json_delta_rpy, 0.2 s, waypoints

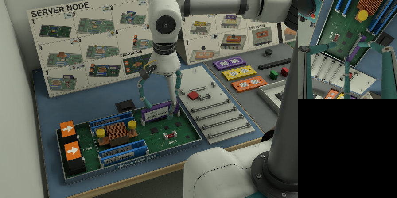R 477 -15 927, 0 -1 -100, 100 0 0, 72, tips 0 -42 199, 37 22 200, -37 20 199. Camera -167 242 1575, 71 -23 -66, -33 -94 -2

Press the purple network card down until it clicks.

{"arm": {"position": {"x": 3.4, "y": 0.1, "z": -10.9}, "rotation": {"roll": 0.1, "pitch": 0.1, "yaw": 0.0}, "thumb": {"thumb_x": 0.0, "thumb_y": 0.6, "thumb_z": 0.1}, "index": {"index_x": -0.1, "index_y": -0.1, "index_z": 0.4}, "middle": {"middle_x": -0.1, "middle_y": 0.4, "middle_z": 0.7}}}
